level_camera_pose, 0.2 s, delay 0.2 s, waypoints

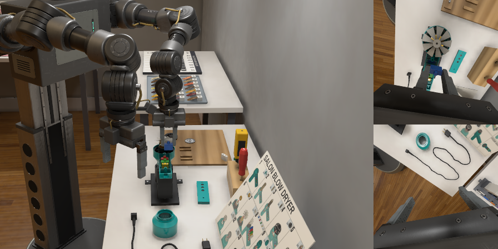R -145 550 922, 0 100 0, 80 0 -60, 110. L -47 693 1321, 0 100 0, 99 0 10, 29. Base. Camera 900, 1 43 90, 100 -2 0
R464638481500600500580500440110 L488673580500600500599500510029 B500500500

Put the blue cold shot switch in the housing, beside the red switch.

R464638480500600500581500441110 L485676579500600500600500508026 B499500500
